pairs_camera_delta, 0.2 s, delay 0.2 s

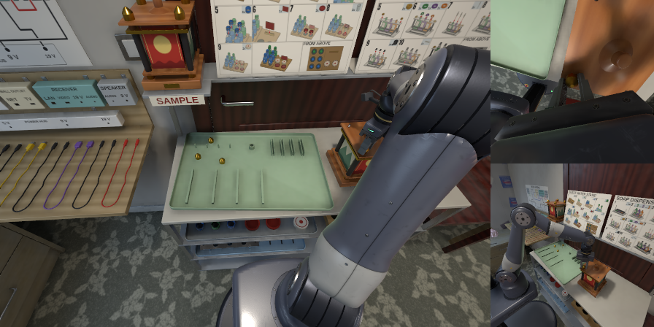R 383 -49 673, 0 62 78, 80 -47 38, 24. Base. Camera 691, 0 -62 -78

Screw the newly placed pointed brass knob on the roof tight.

position x=+0 y=+0 z=+1 rotation rx=+0.0 ry=+31.1 rz=+39.1 grip=-6 | base forward=+0 left=+0 turn_left=+0.0
